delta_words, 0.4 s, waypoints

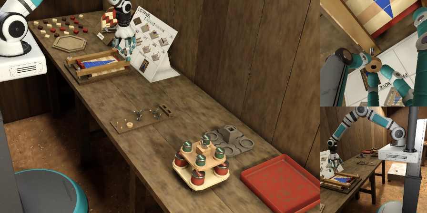R -139 901 1865, 6 100 5, 86 -8 51, 22, tips 0 -19 146, 90 -30 145, 12 16 147, -11 14 146, -90 -29 144. Base. Camera 1827, 3 56 83, 100 -5 0

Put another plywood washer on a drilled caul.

R down 29 tipnear 1 tipright 1 close 15t500506497i500500500m496494497r503496498l500500500 B500500500
